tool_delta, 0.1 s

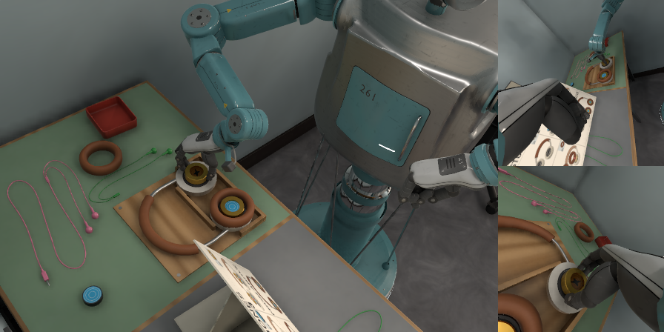R -30 923 772, 0 100 0, -92 0 40, 52, tips 15 13 125, 21 81 125, 4 80 125. L 360 661 510, 0 100 0, 99 0 -14, 0, tips 21 -44 80, 18 -45 123, 6 -44 75. Base. Camera 969, 8 75 65, 99 -10 0

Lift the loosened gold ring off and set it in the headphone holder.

R500500500500500499481t504545485i499469492m501483495 Lt500499501i499498500m500500500 B500500500
